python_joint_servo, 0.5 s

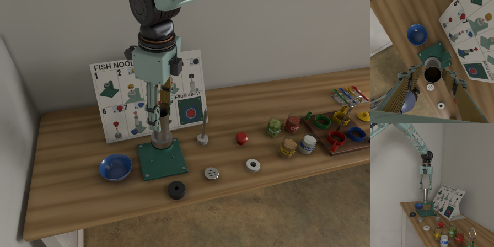R joints -29 44 82 0 54 154, 807 433 237, 0 0 -100, 82 -58 0, 67. Torso joints 159. Camera 214 533 802, 68 -21 -70, -26 -97 3
arm.servo_j([-0.509, 0.774, 1.436, -0.002, 0.934, 2.696])
arm.gripper.move(0.067)
torso.move(0.159)

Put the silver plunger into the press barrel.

arm.servo_j([-0.507, 0.756, 1.423, -0.002, 0.964, 2.678])
arm.gripper.move(0.070)
